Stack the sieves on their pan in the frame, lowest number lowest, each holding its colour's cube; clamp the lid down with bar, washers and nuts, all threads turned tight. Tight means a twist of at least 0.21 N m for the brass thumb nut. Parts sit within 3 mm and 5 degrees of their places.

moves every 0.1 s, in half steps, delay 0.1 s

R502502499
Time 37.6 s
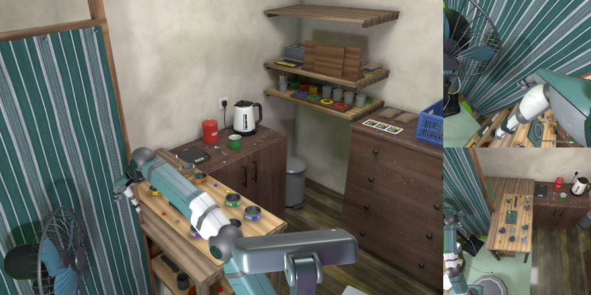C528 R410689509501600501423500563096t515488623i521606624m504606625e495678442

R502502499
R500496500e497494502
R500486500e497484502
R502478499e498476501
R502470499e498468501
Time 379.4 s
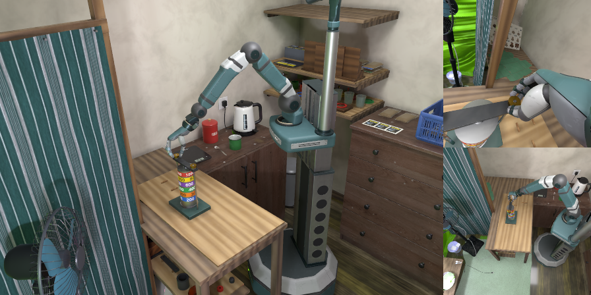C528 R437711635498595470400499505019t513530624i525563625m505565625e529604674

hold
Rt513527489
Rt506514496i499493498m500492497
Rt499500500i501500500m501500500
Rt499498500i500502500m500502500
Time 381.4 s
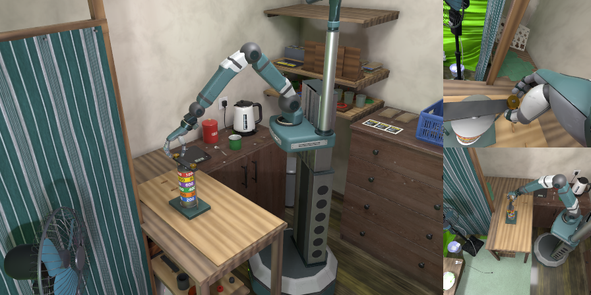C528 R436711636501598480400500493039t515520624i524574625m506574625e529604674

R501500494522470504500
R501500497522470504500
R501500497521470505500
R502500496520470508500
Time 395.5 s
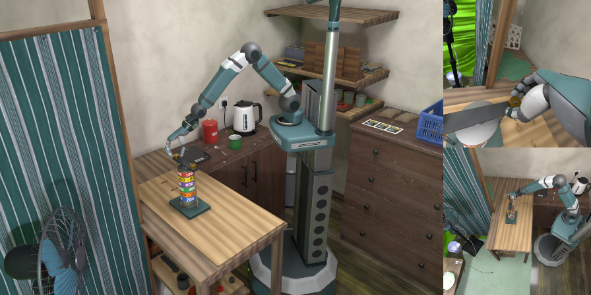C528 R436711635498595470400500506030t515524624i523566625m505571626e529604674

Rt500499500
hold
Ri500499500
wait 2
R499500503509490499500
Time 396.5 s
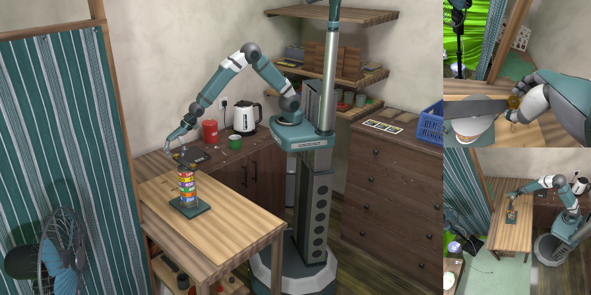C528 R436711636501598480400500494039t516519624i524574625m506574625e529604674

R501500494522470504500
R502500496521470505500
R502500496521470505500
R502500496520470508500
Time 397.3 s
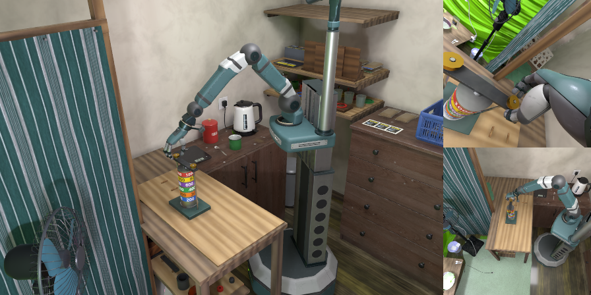C528 R437711635493599512414500449039t516519624i524574625m506574625e529605672

R505500497518472512500
R503500498511482509500
hold
hold
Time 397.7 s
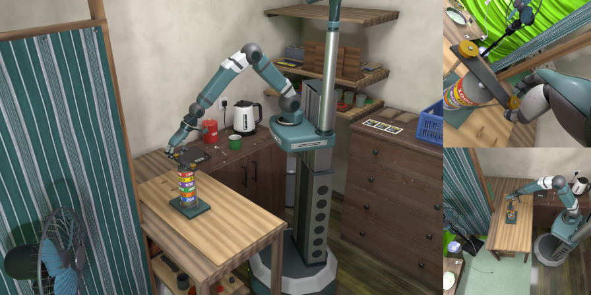C528 R437711635483597520424500435039t516519624i524574625m506574625e529605671

Rt500504500i500495500m500495500
hold
Ri500495500m500495500
Rt499503500i500494500m500495500
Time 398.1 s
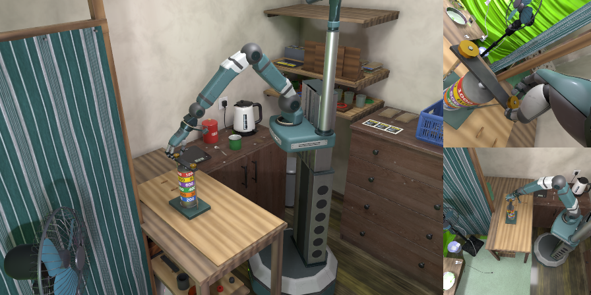C528 R437711635483597520424500436033t516522624i524570626m506570626e529605671

Rt499503500i500495500m500495500
Rt500503500i500494500m500495500
Rt500504501m500499500
Rt500504500i500500499
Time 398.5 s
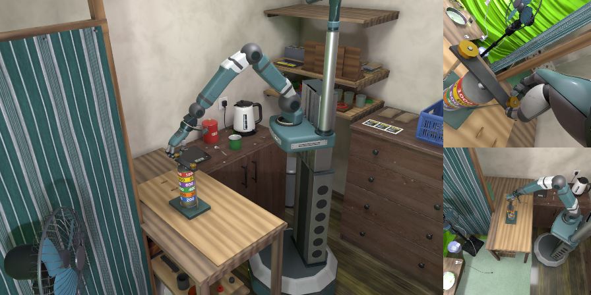C528 R437711635483597520424500436025t515525624i524565626m506565626e529605671

Rt501511497i499494498m500493497
Rt502522493i498487496m500487495
Rt503531488i497482494m499482492
R498500501495508496500
R498500504490516492500t504532487i496483494m500483492
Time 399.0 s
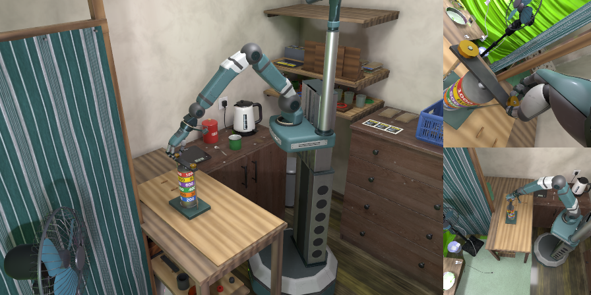C528 R437711635483597520424500436020t515528624i525563625m506564625e529605671

R496498505488522489500
R496498505486522490500m500483493
R496500505487522492500
R499500506487522492500
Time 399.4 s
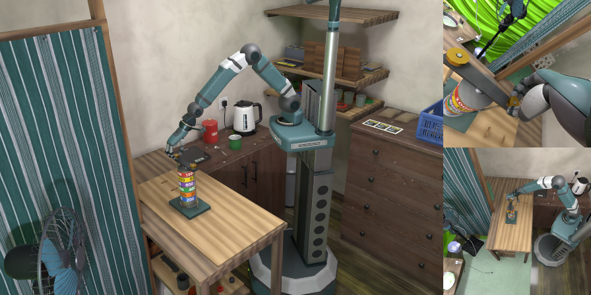C528 R437711635491599514417500445020t513528624i524562625m507563625e529605672

R497500507487522492500
R497500507485522493500t509532487
R497498507487522495500
R497498507487522495500t511531487
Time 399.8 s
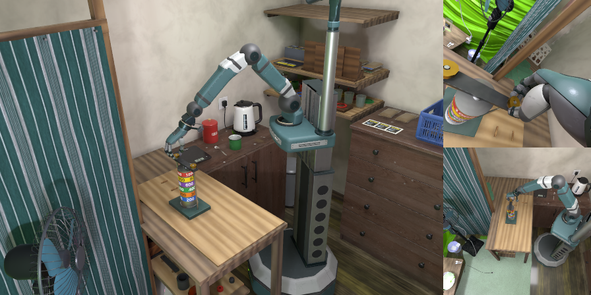C528 R437711635498600504408500460019t510528624i524562625m506563625e528605672

R497500507485522496500
R497500507485522496500t513532487
R498500508485522496500
R498500508485522496500
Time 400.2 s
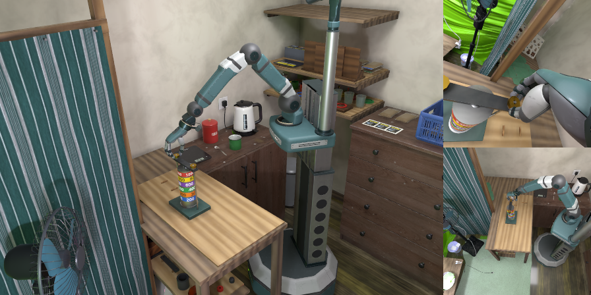C528 R436711635501600494403500474019t508529623i524561625m506563625e528605673

R500500507483524497500t516532487
R500500507483524497500
R500500507483522497500
R500500507484522499500t519532487i497483494m499482492
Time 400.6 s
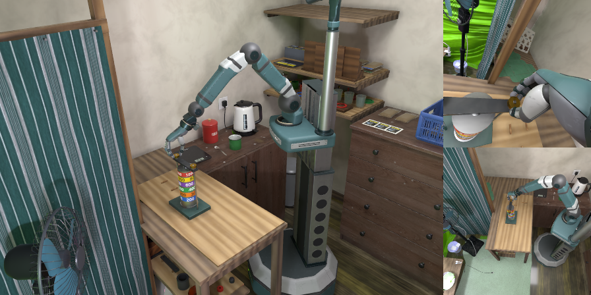C528 R436711635501598482401500490018t507529623i524561625m506564626e529605673

R501502509483522500500
R501502509483522500500t521532487m499481491
hold
Rt523532487i497483493
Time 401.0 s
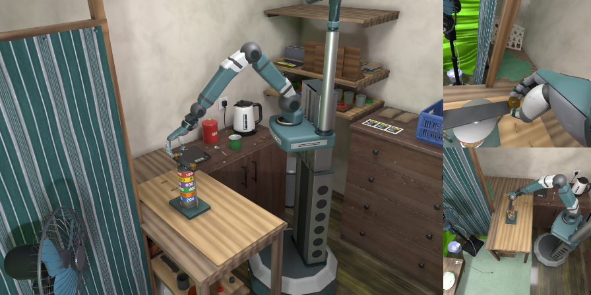C528 R436711636498596471400499504018t505530623i524561626m505564626e529604674

hold
Rt523531487i496481492m501483493
R501500497500500500500
R501500497t523530487i494479491
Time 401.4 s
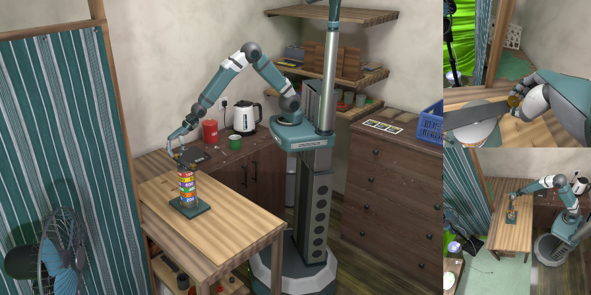C528 R437711636498595470400500506016t507531623i526562626m505562625e529604674

hold
hold
Rt519527490i495482493m500486494
Rt509511498i498492498m500494498
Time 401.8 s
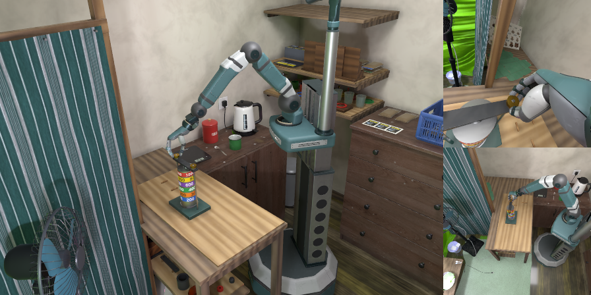C528 R437711636498595470400500505017t508530623i525563626m506563625e529604674

Rt500499500i501500500m500501500
Rt500497500i500502500m500503500
Rt501496500i500505500m500504500
Rt505489501i500513499m501511500
Rt507489501i498512498m501511499
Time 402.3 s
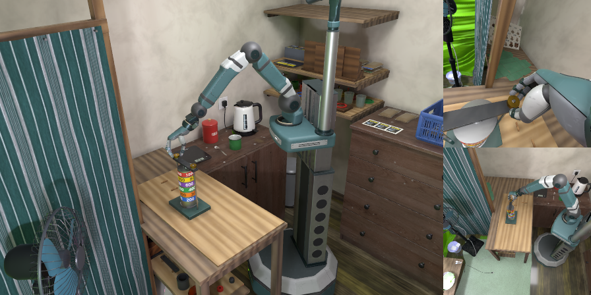C528 R437711636498595470400500506024t507527623i526566626m505567626e529604674

R498500501t506494501i498506499m501507499
Ri498500500m501501500
Rt501501500m500498500
Rt501501500i500498500
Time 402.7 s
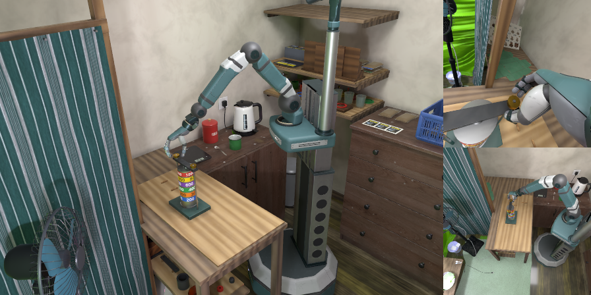C528 R437711636498595470400500506042t514518624i524576625m506576625e529604674

Rm500499500
hold
R502498499
hold
Rt500496500i500504500m500504500
R498484501500502500500t500490500i500510500m500510500
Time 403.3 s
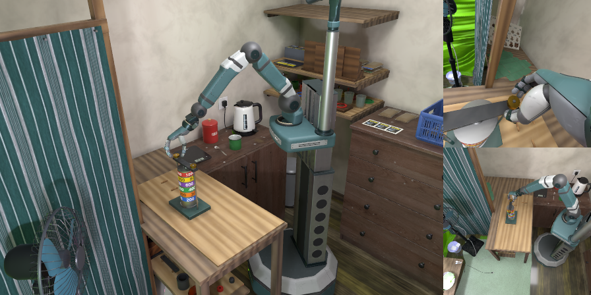C528 R437711636498595470400500506040t515519624i524574625m506574625e529604674

R499462503
R511442505500500500500
R527432511504496499500
R541440513511486502500
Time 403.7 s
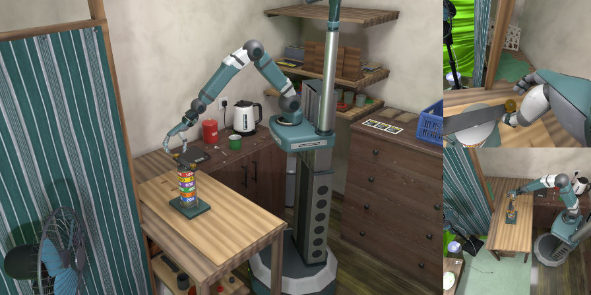C528 R437704636498595470400500506058t515510624i524583625m507584625e533601676

R549456518517478503500
R553470517521474502500
R556476518521474502500
R557480519520474501500
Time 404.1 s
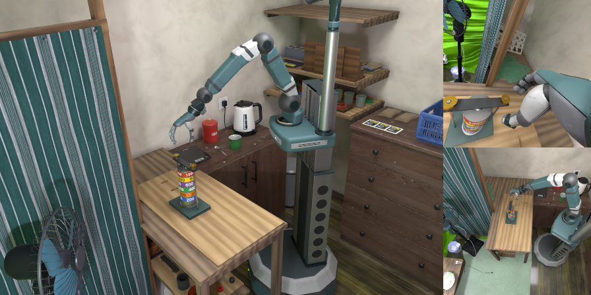C528 R447694640499598480400498493059t515509624i524584625m507584625e545594679

R557482519520474501500
R552486515520474501500
R546492514518476502500
R535504512513484501500
